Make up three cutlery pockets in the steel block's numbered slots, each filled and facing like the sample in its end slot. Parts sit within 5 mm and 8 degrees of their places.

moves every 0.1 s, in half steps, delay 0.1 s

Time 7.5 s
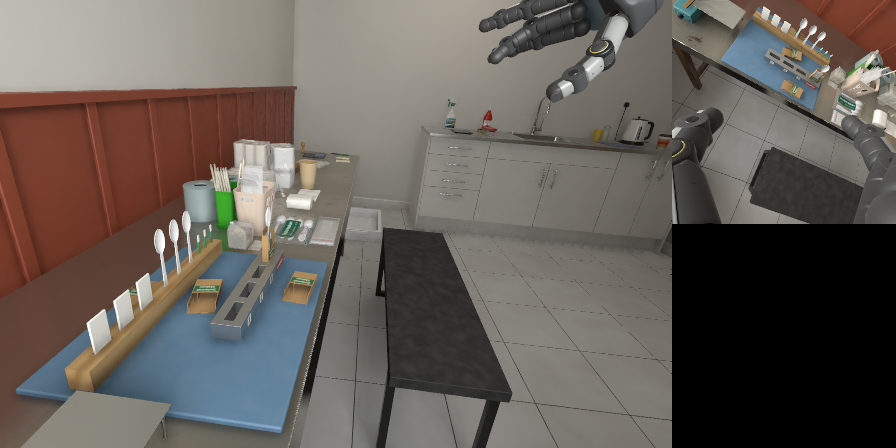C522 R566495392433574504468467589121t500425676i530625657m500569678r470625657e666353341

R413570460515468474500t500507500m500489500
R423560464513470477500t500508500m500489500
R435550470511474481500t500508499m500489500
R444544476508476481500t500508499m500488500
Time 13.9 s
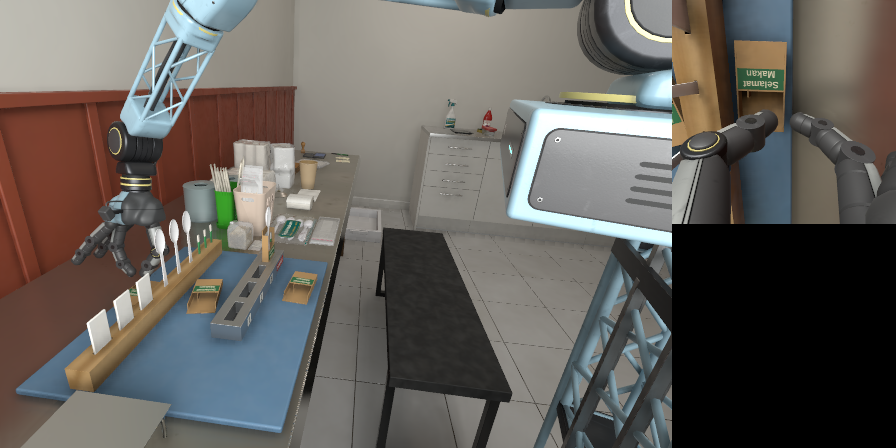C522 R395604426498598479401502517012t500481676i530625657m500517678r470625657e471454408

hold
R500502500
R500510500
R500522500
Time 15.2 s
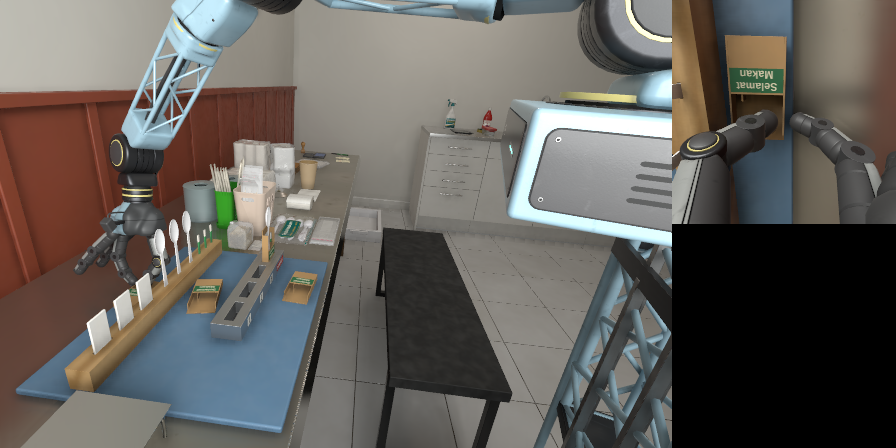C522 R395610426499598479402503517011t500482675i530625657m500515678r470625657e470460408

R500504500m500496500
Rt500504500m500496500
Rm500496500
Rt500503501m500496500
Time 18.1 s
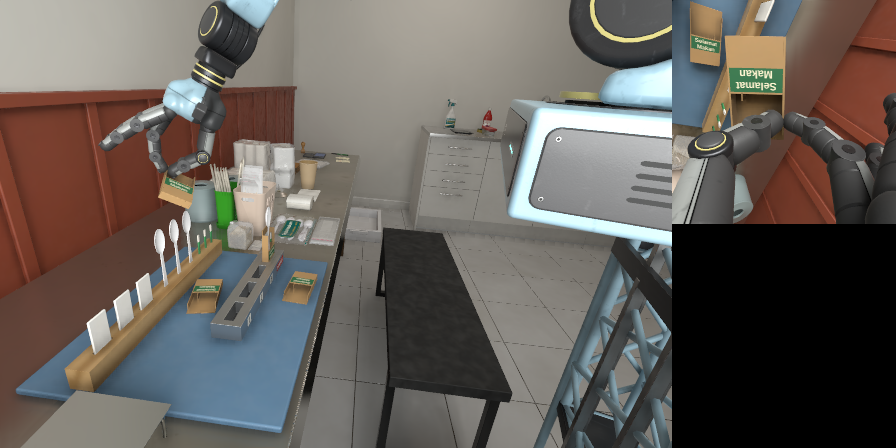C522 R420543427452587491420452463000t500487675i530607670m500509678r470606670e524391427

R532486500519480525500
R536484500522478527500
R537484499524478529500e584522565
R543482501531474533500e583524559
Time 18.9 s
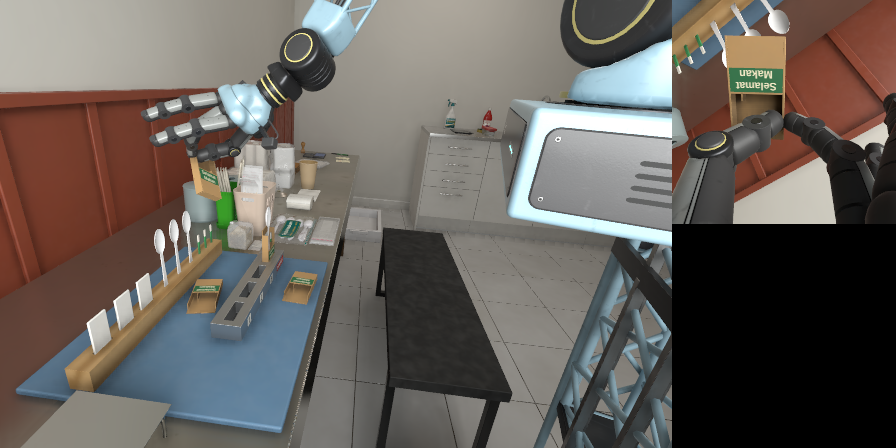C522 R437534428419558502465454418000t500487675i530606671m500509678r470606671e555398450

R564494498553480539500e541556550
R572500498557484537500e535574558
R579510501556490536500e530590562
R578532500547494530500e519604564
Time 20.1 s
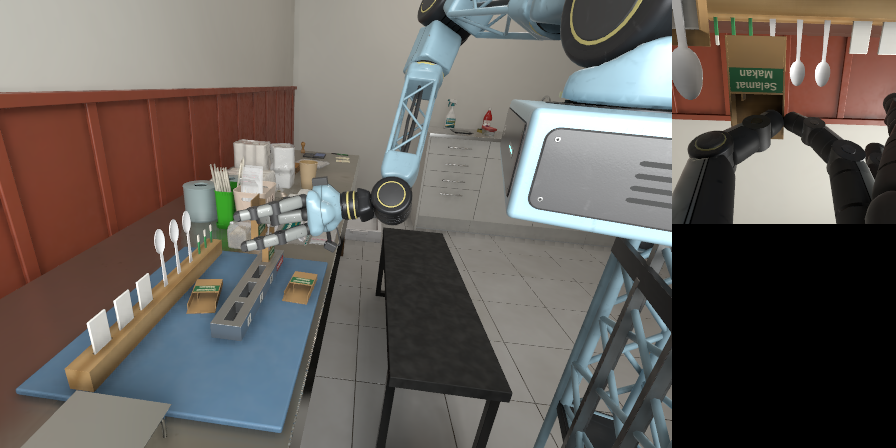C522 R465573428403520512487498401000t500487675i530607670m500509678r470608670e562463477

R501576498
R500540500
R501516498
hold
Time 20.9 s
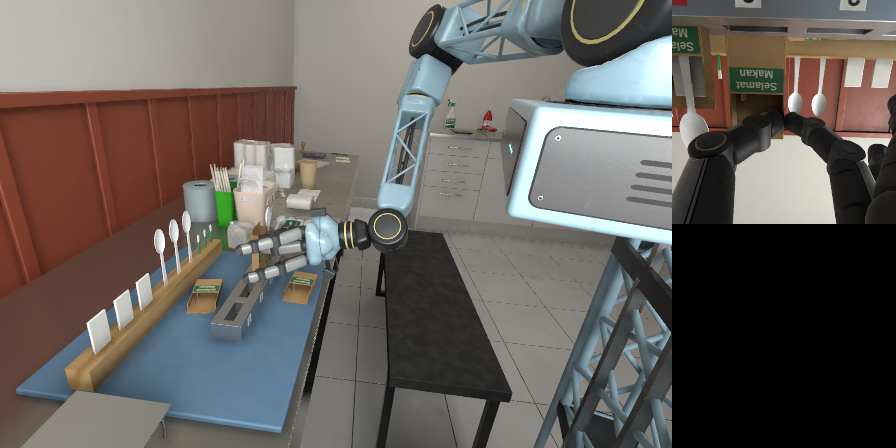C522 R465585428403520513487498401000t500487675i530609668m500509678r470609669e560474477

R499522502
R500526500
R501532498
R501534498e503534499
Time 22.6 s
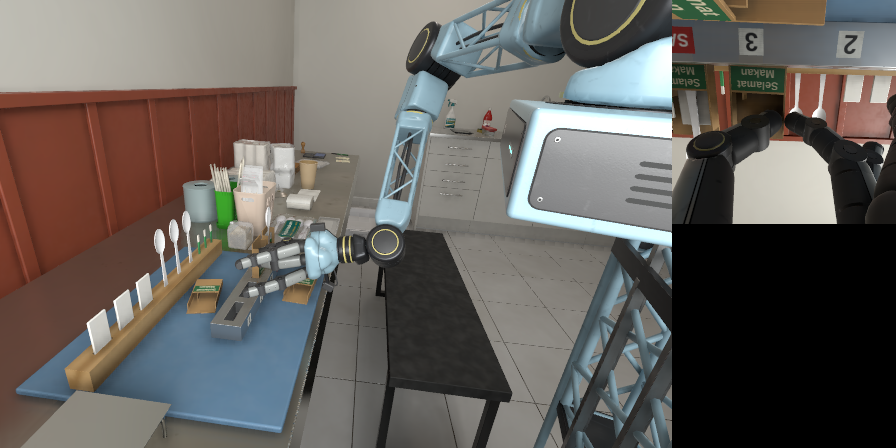C522 R465593429403520513486498401004t500485676i530610668m500512679r470603674e560482477

R532474495504500498500t500497500i500511492r500513491
R539472496513500487500i500509493r500514489
R535478495524498475500i500506495m500500499
R532484493532494464500i500503497r500508493e455408488
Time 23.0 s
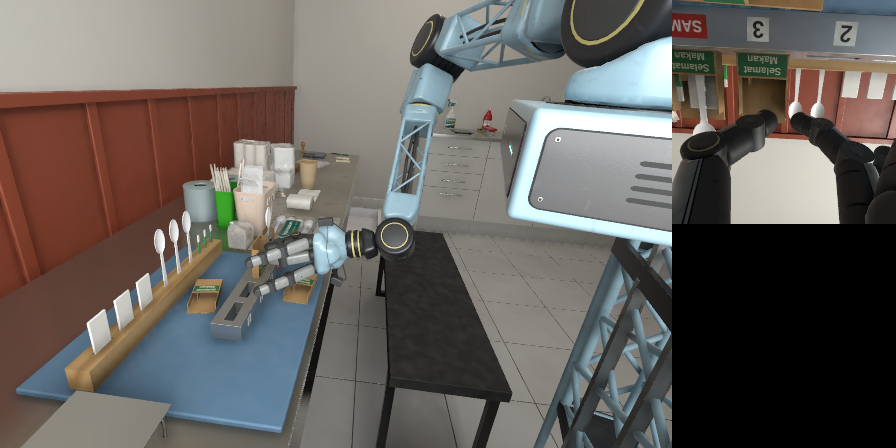C522 R472588428404525514486505401013t500481676i530623659m500517679r470619662e559472477

R530492492535492459500e438404481
R530498492538488456500i500503497e421404470
R527500492536486454500i500504496r500502498e407406458
R525504493536484452500e400404448
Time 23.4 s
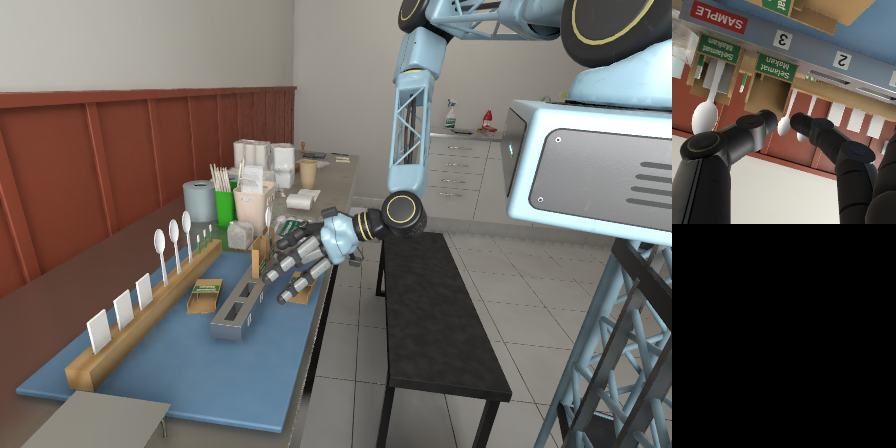C522 R479588426415550518501535406013t500481676i530622660m500517678r470623659e544453471

R522504493533482452500
R521508495531480451500i500503497r500503497
R519508494530478453500e391416418
R518510495527476453500e396420412
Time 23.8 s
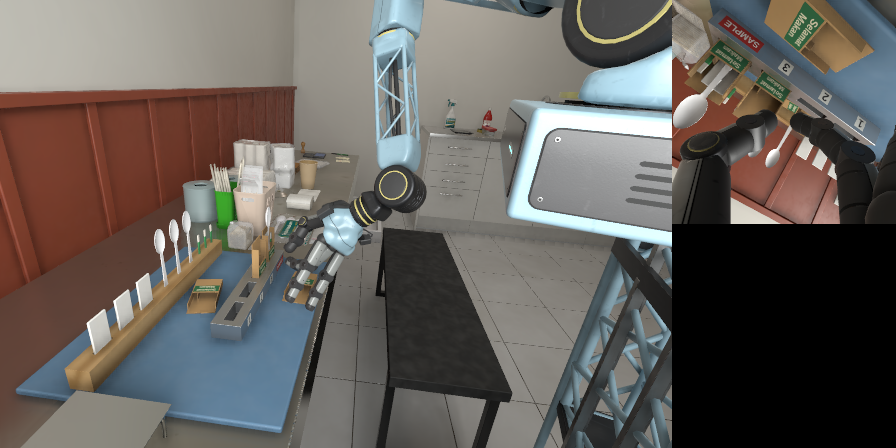C522 R484589426430568520525550417013t500481676i530621660m500517678r470622659e524435457

R518512495524476454500e402430406
R513512495518478459500i500503497e411442407
R509510494514480466500e415454405
R508508498512482469500e412462398
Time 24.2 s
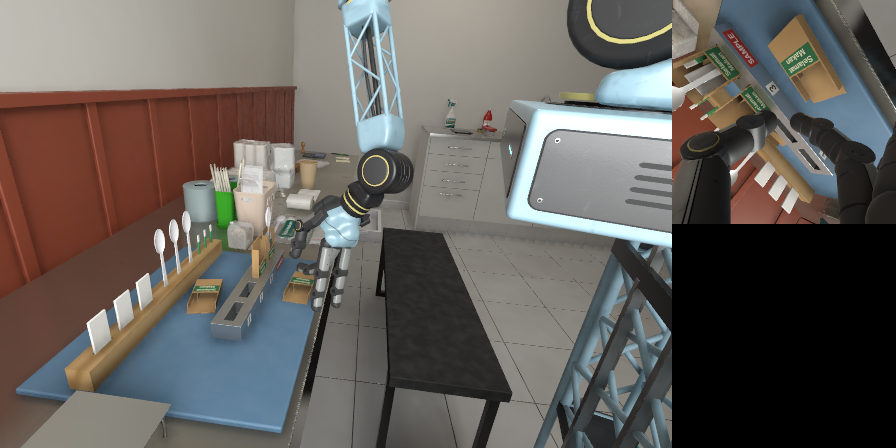C522 R488592425447582522553551432013t500481676i530620661m500517678r470622659e506424440

R507510497512482469500i500503497e410470390
R508512496510480468500e414476385
R508514496510480468500i500503497e418484383
R507514497508478467500i500503497e423490379
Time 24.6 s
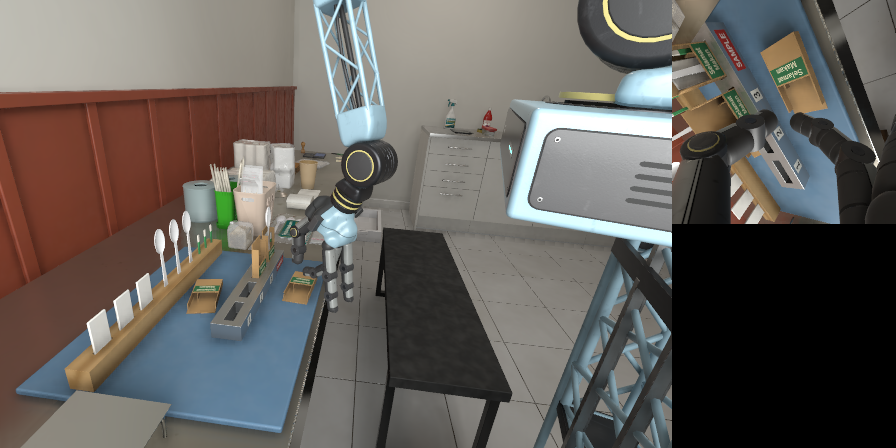C522 R490594424462590521571543445013t500481676i530619662m500517678r470622659e490419418

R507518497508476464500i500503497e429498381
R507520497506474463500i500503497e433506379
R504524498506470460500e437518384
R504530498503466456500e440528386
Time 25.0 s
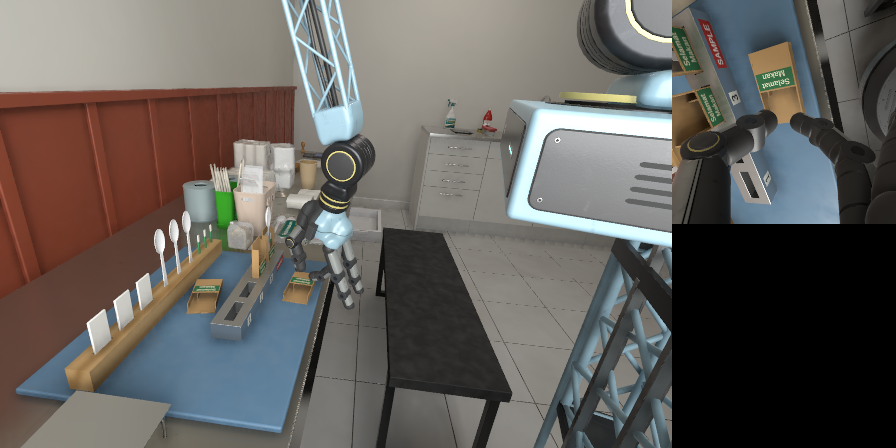C522 R492598423480596521588526461013t500481676i530616664m500517678r470622659e478420396

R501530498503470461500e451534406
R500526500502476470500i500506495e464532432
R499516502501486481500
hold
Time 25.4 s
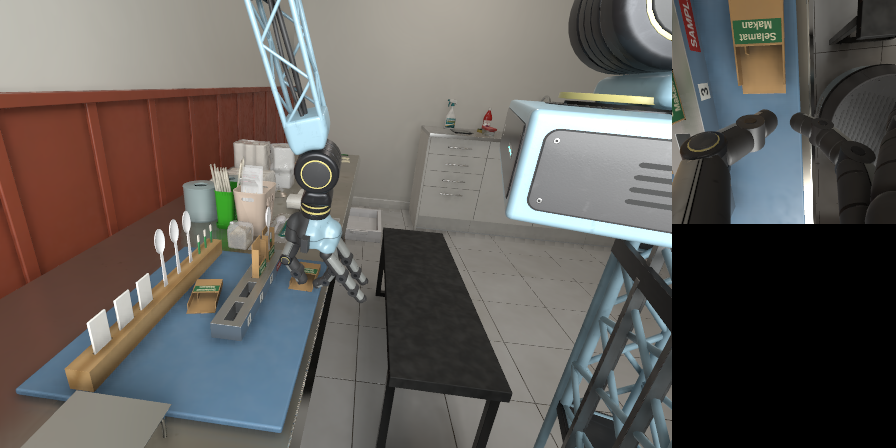C522 R493604423500598520598504481013t500481676i530617664m500517678r470622659e471426383

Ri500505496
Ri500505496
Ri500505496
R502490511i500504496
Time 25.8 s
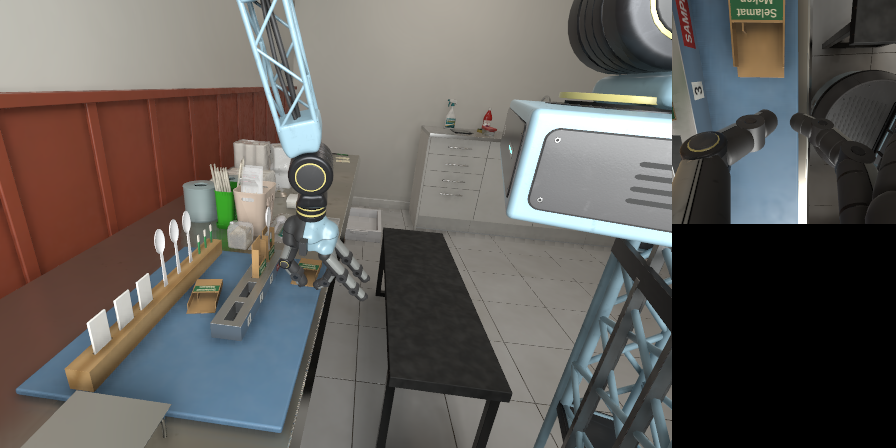C522 R493604423502598520598502481013t500481676i530622660m500517678r470622659e470426382

R506478531e513480516
R508478559i500503497e518484534
R511492583e515500549
R511508580i500503497e506520545
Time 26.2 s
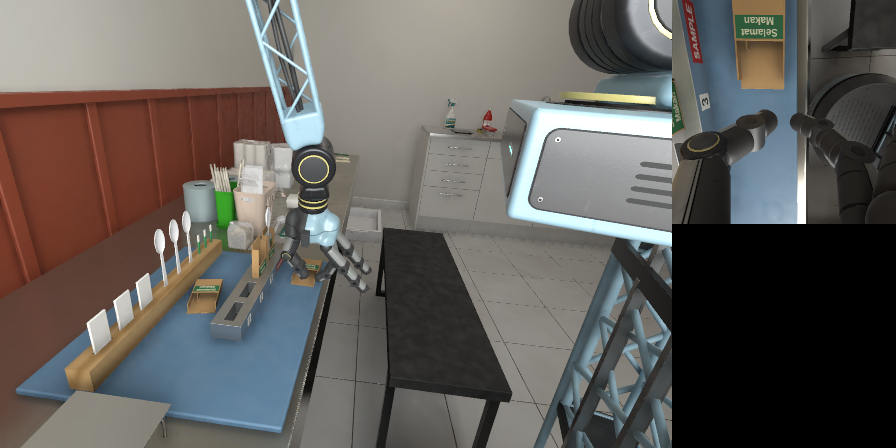C522 R494601432502598520598502481013t500481676i530622660m500517678r470622659e473424389

R510522556i500504496e493534524
R506520526
R502510508i500503497
hold
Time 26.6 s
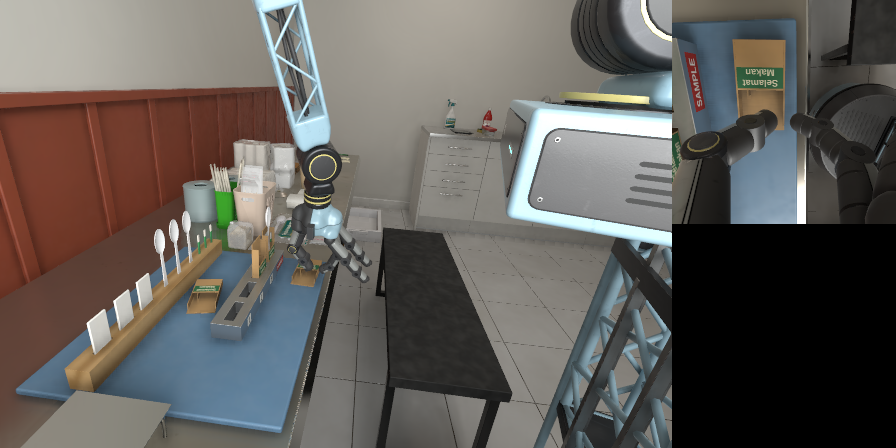C522 R495604442502598520598502481013t500481676i530621660m500517678r470622659e473428393

hold
R500512500500498500500i500503497
R500522500501496498500e481532482
R501526498e479538478
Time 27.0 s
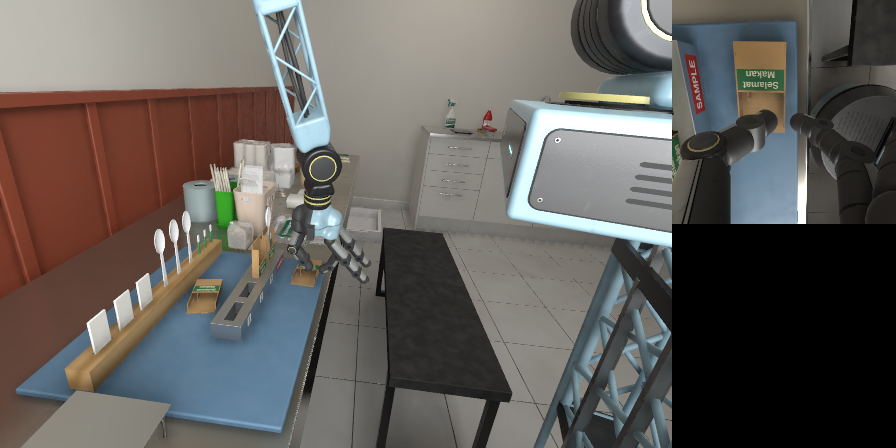C522 R495606442502598520598502482013t500481676i530620661m500517678r470622659e471432392

R499522497i500503497e480534479
R500518500e488526489
R499512502i500503497e493516495
Ri500506494e497508498
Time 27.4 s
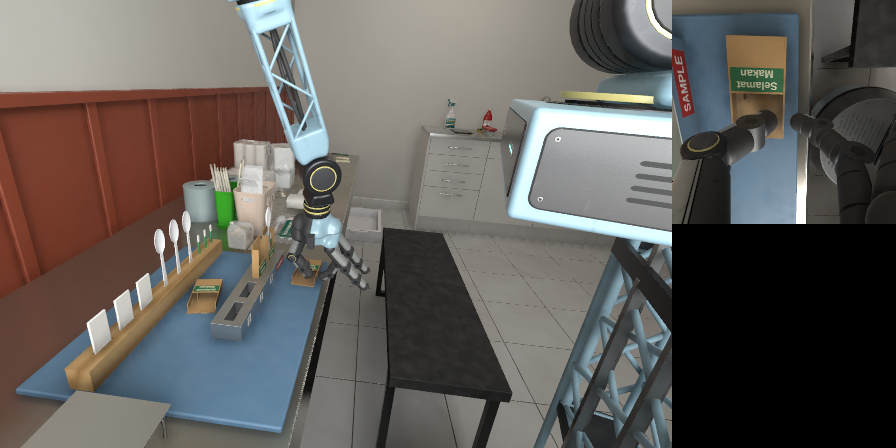C522 R495610442502598521598502483012t500481675i530618663m500517678r470622659e468436389

Ri500507494
hold
Ri500504497
Rt500500501i500503497m500499500r500503497
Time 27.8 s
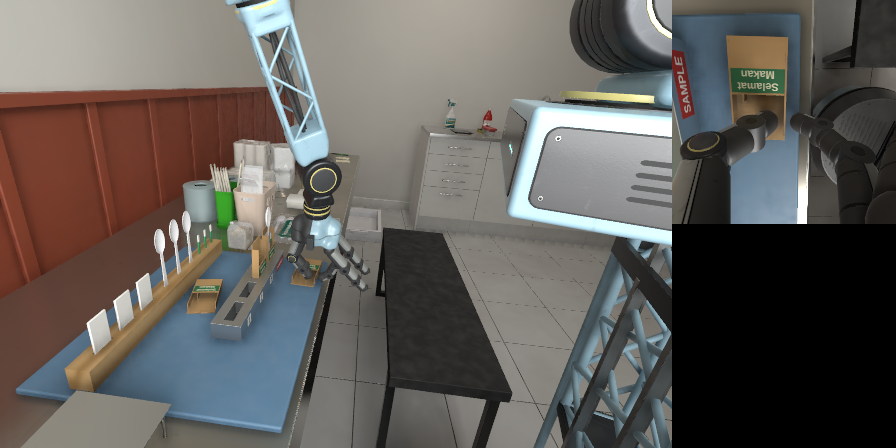C522 R495610442501598521598502483012t500482675i530623659m500517678r470622659e468437389

R501506498498500499500t500503501m500496501
Rm500496500
Rt500504500m500495500r500503497
R503508499t500505500m500494500
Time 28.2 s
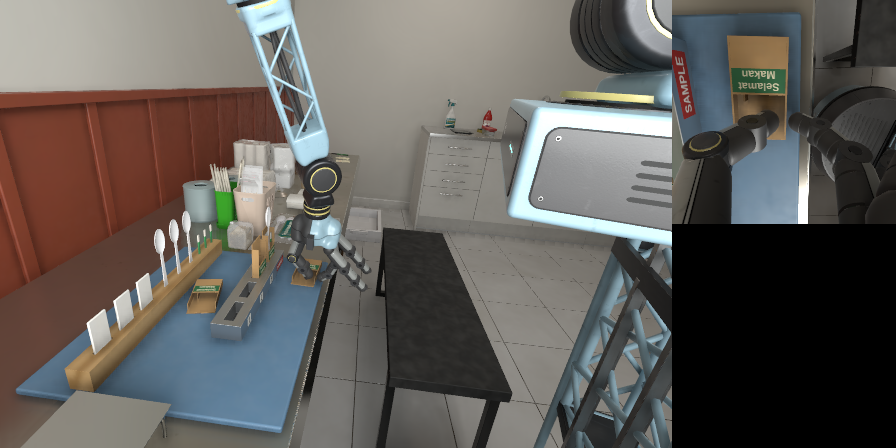C522 R495610442501598520598503483007t500483676i530625657m500514678r470621660e468436389

hold
Rt500504500m500500499
Rt500504500m500501499
Rt500504500
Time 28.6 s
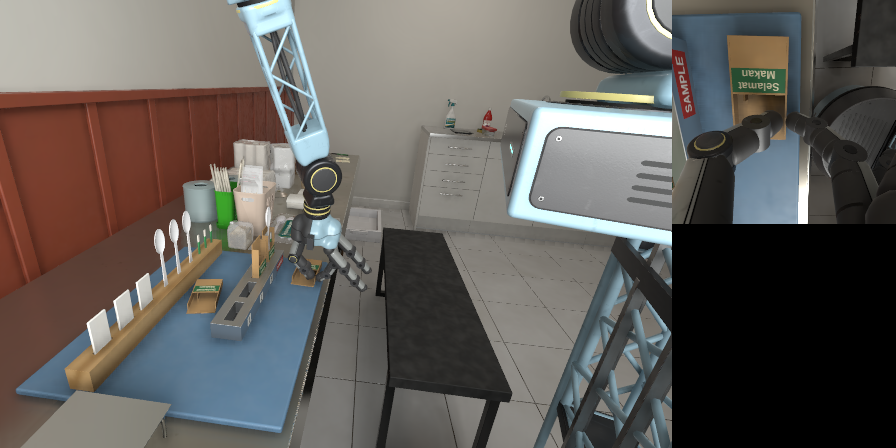C522 R495610442501598520598503483001t500488675i530625657m500512679r470621660e468436390

Rt500499500m500496499
Rt500500499i500495504m500492497r500501499
Ri500493506r500498502
R503502499500500500500t500501500i500493506m500494498r500496503
R501482498501504503500i500492506r500496503
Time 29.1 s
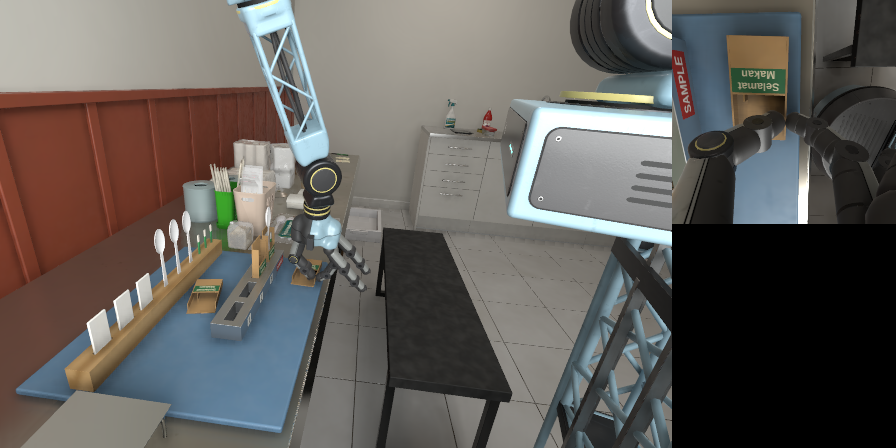C522 R495610442501598520598502483000t500489674i530620661m500511678r470619662e468437390

R499460497500510510500i500492506r500497503
R494444491500522524500i500492506m500497499r500495503
R490444483500532539500i500494504r500497502
R485450480497538547500i500497502r500501499
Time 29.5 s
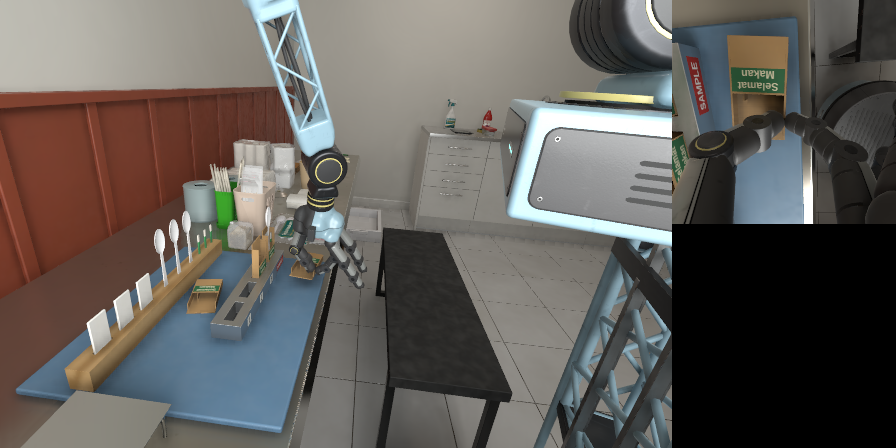C522 R494602440492598521595514472000t500488675i530611668m500510678r470612667e471429388

R483456479493538549500
R485460480490536549500i500501499
R484464481488536550500
R482466480483534549500t500502499m500496498
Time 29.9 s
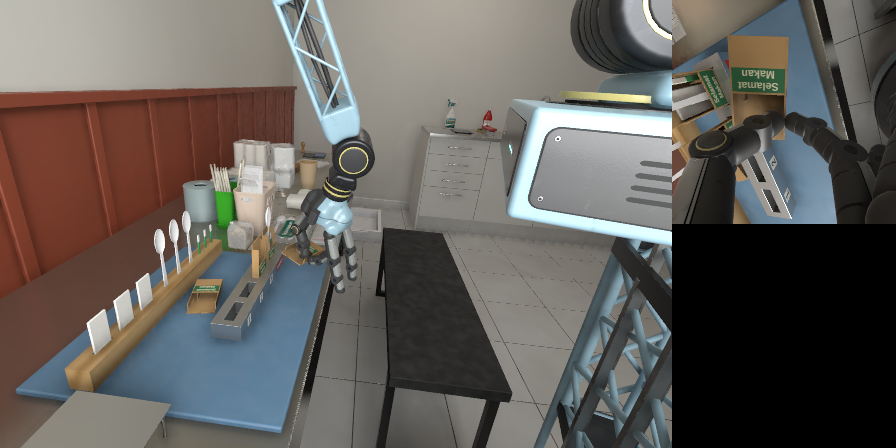C522 R490593436465591522574541447000t500488675i530609669m500510678r470612667e475424396

R484468481480532550500t500503499i500499501m500495498r500503498
R485470483478532550500i500497502r500502498
R485470480476530549500
R483470479473526550500i500497502r500501499e554530605
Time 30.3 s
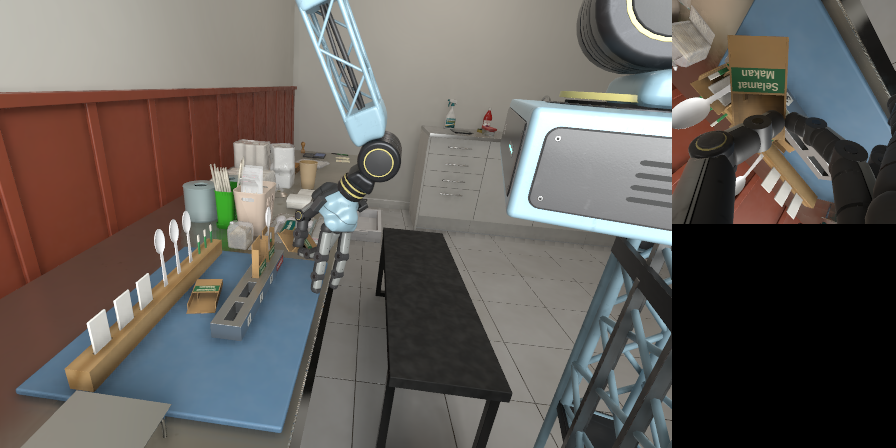C522 R486586432441578521542552426000t500489675i530608669m500510678r470612667e483425413

R483472479470524550500
R484472481468522551500
R480470479465520551500
R480470476463516550500
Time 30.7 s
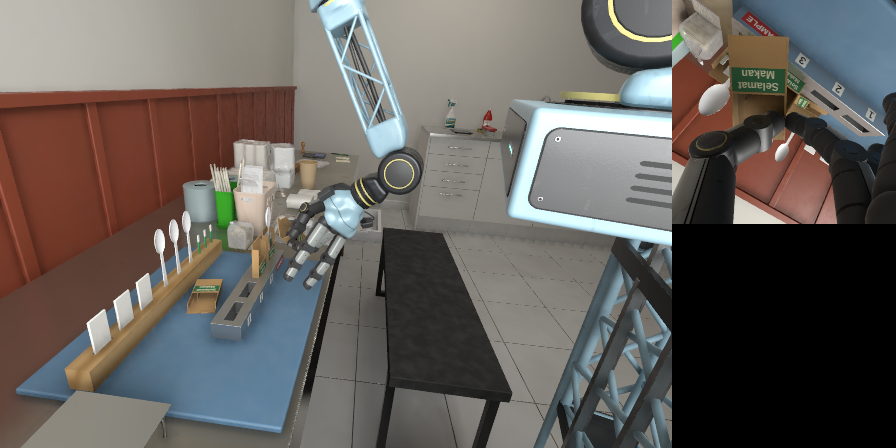C522 R482579428422559519511543411000t500489675i530606671m500510678r470610669e494433433

R478470475462514549500
R475468476460510548500e559558577
R470464472460508548500
R463456465465506541500
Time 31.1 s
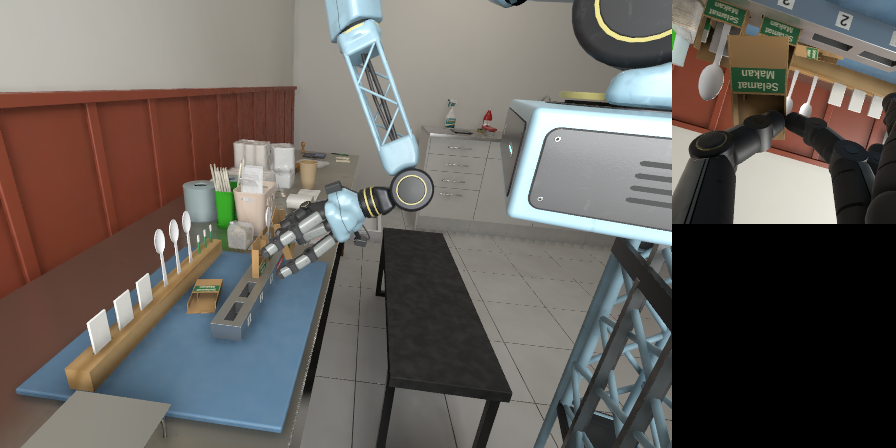C522 R477571423408536515490517402000t500489675i530606671m500510678r470610669e505443447

R457452456471502531500
R450460449484500520500
R451476452
R460510463t500502499m500497499
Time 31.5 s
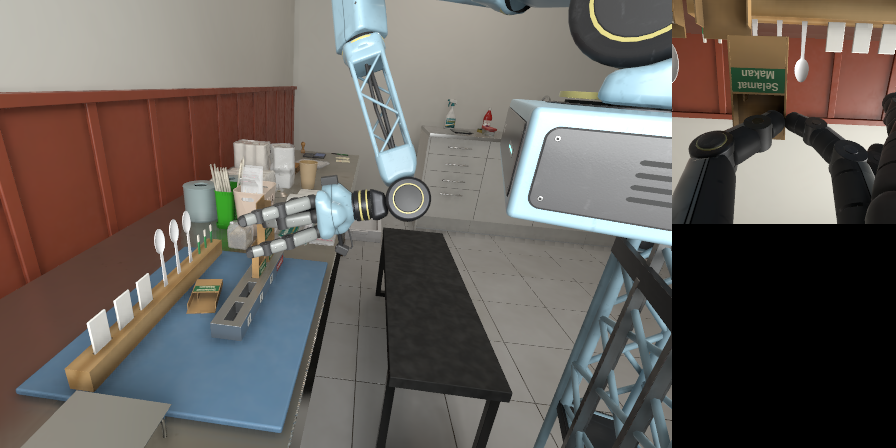C522 R468562414403521513486498401000t500489675i530606671m500510678r470610669e504445447

R472544474500498500500i500501499r500505496e479552495
R486578485i500503498r500506496e482588505
R495594494e485602507
R499584497i500503498e489588505
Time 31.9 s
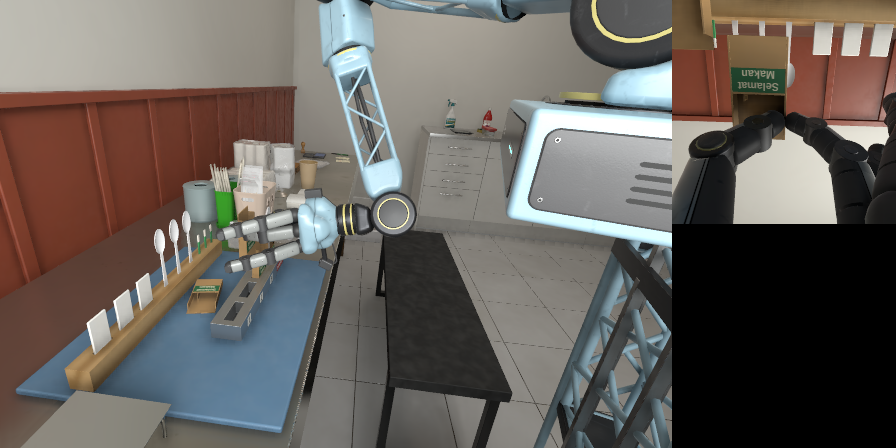C522 R463573409403520513487498401000t500489675i530607670m500511678r470611668e500460447

R501560498e494564501
R500530500e497528501
R500512500
R500500500
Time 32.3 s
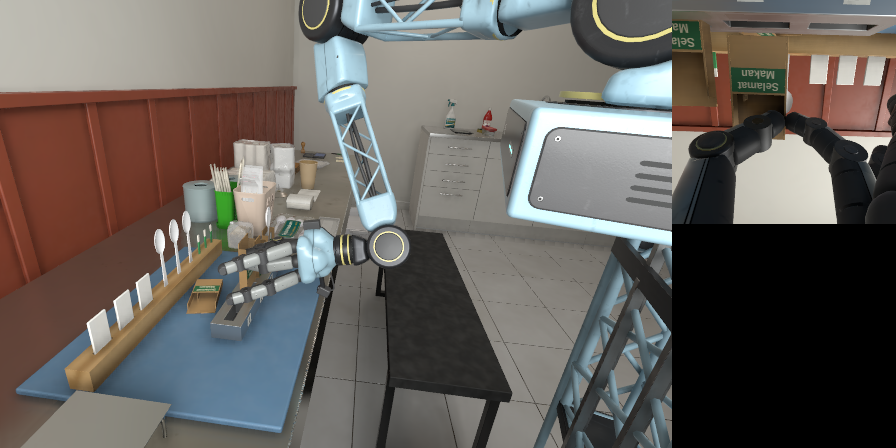C522 R463584409403520512487498401000t500489675i530609668m500511678r470614666e499469448

hold
hold
hold
R500506500500502500500
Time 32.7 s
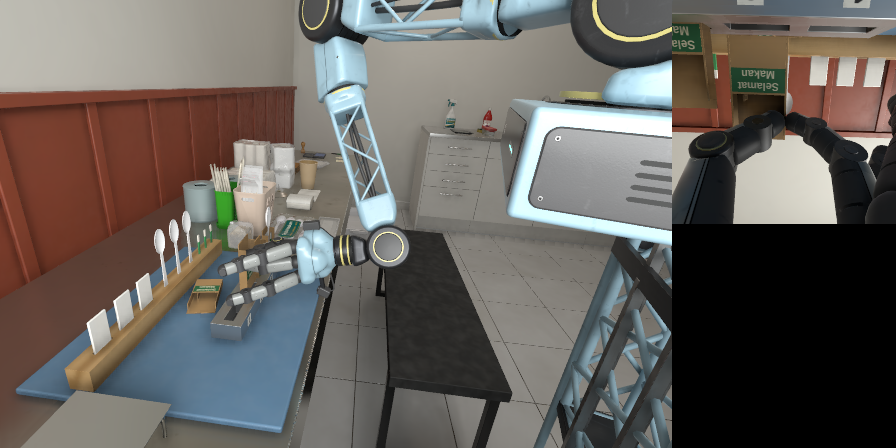C522 R463584409403521512487498401000t500489675i530609668m500511678r470614666e499469447

R500512500501504503500
R500516500
R500516500
R500520500
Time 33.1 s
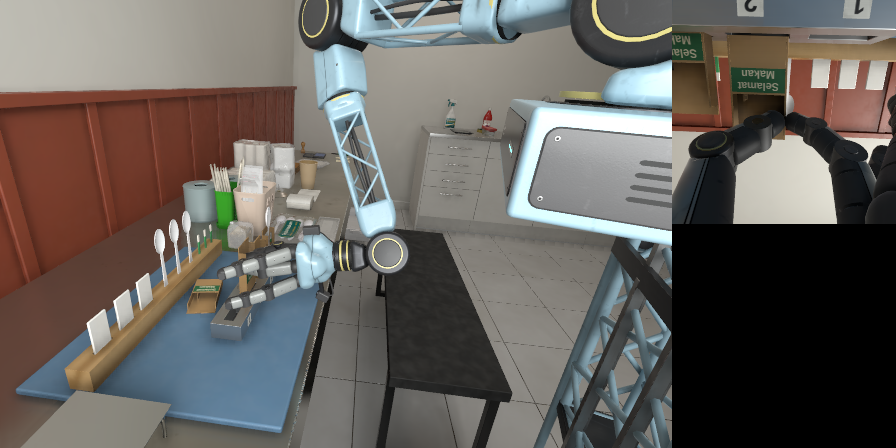C522 R463587409403519514485498401000t500489675i530609668m500511678r470614666e499473448

R500526500
R502530501
R503528499
R503518499
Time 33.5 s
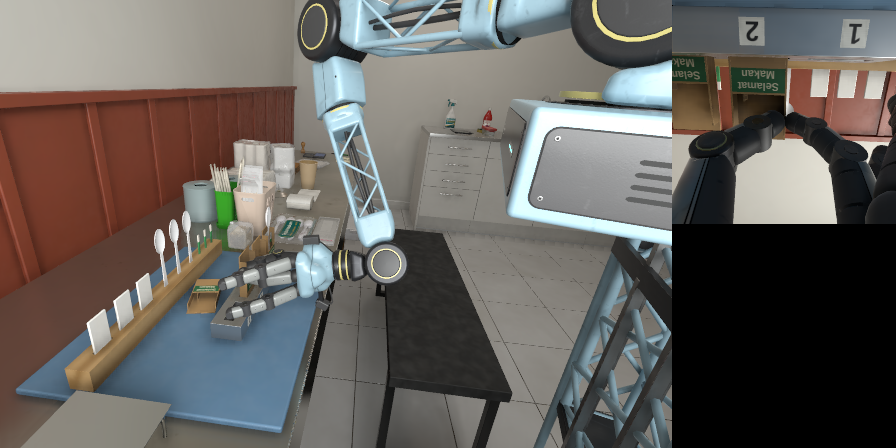C522 R463593409403519514485498401000t500489675i530609668m500511678r470614666e499478447

hold
hold
hold
R498498499t500501500m500498500
Rt500501500m500499500r500501500
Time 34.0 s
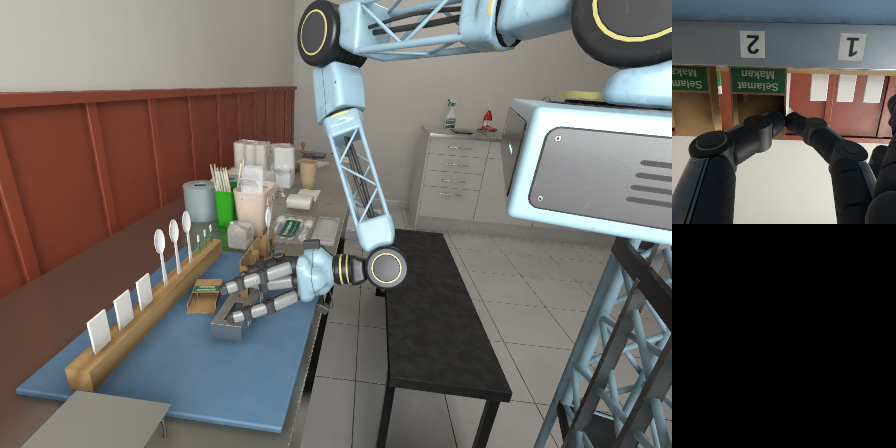C522 R463593409403519514485498401000t500489675i530609668m500511678r470614666e499479447

R500498500t500499500m500501500
hold
Rt500498500m500501500r500500501
R500498500m500502500r500498502
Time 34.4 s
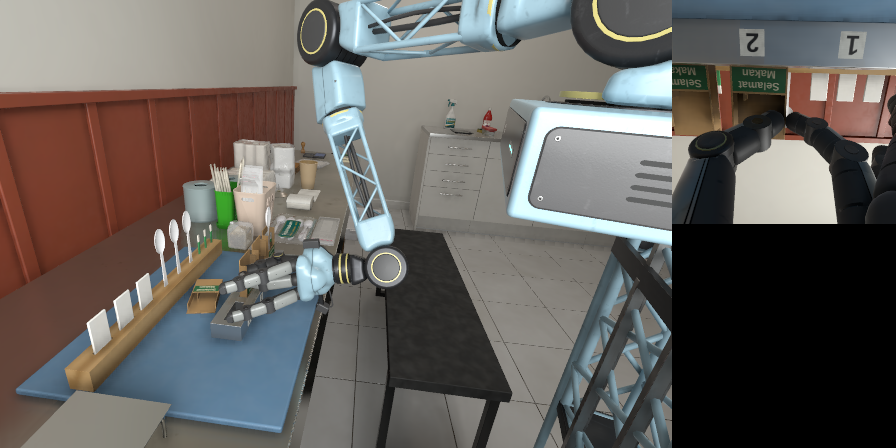C522 R463593409403519514485498401001t500488675i530609668m500512678r470614666e499479447

Rt500495500i500501499m500505500r500500501
R503498499t500491500i500508495m500508499r500506495e507498507
R519486496t500488501i500511492m500511500r500510492e526496523
R535470495497502498500t500486501i500511492m500512500e531486529
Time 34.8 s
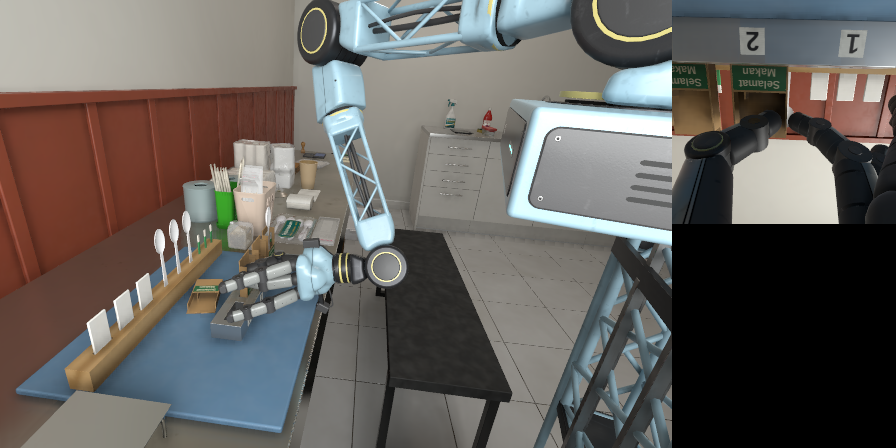C522 R463592409403520514485498401013t500482675i530615665m500517678r470614666e501479449

R534458499479506495500t500486500i500507494m500512500r500509493
R519452501461510493500t500487500i500505496m500512500
R504450505448514491500t500487500m500512500r500503497
R497448508442516489500t500487500i500503497m500512500
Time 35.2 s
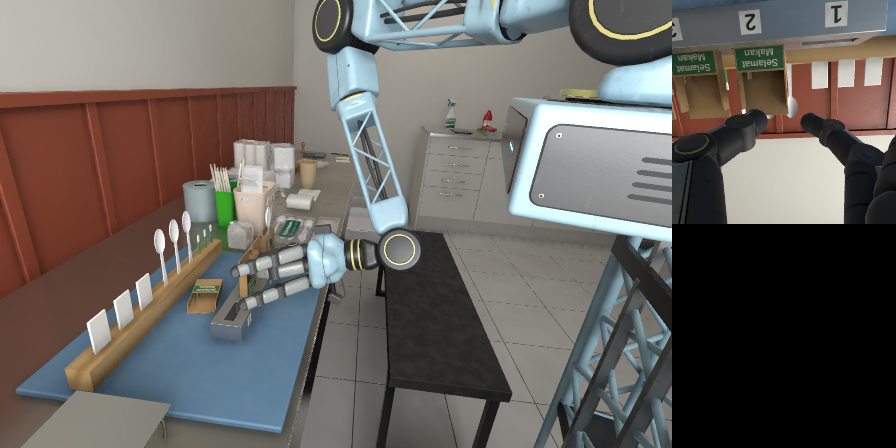C522 R469583409405528515478476406046t500465676i530623659m500534678r470623659e509466455

R490454510440520488500t500489500i500502498m500510500r500503497e562394526
R486458510440522488500i500502498r500504496
R482464512442524489500i500503497
R478466514442526489500
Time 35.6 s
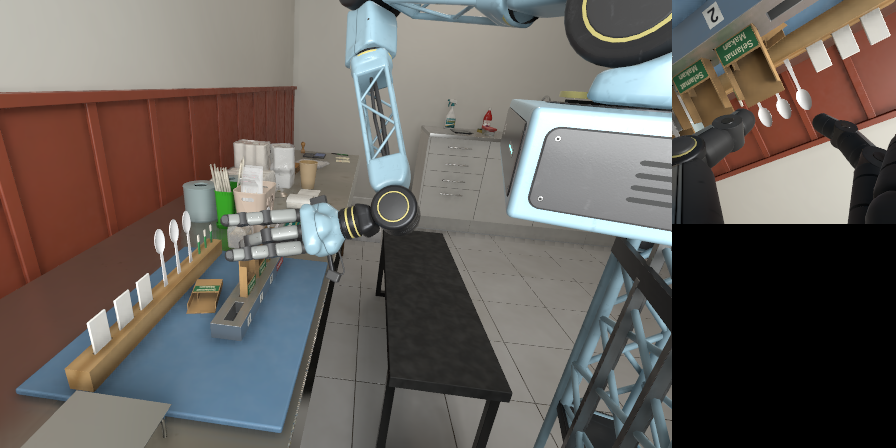C522 R467575410410541515463446425065t500455676i530622659m500543678r470622660e521446460

R474472516443528488500m500501500r500503497
R471476517446528487500
R470482516447530488500e547432498
R468484515447534488500e544446499
